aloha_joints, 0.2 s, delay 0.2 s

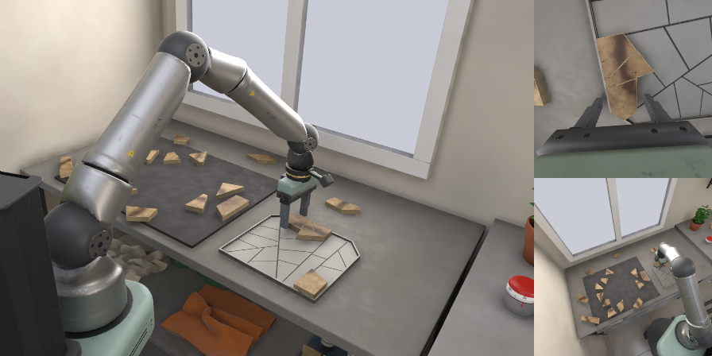R joints 15 43 -27 94 24 49 64, 500 -315 24, 0 0 -100, -89 45 0, 75. Torso joints 532. Base. Camera -553 -440 685, 87 17 -46, 22 -97 6
[0.266, 0.750, -0.477, 1.640, 0.424, 0.861, 1.122, 0.68, 0.532, 0.000, 0.000, 0.000]

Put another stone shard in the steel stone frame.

[0.224, 0.683, -0.498, 1.634, 0.385, 0.927, 1.144, 0.68, 0.532, 0.000, 0.000, 0.000]
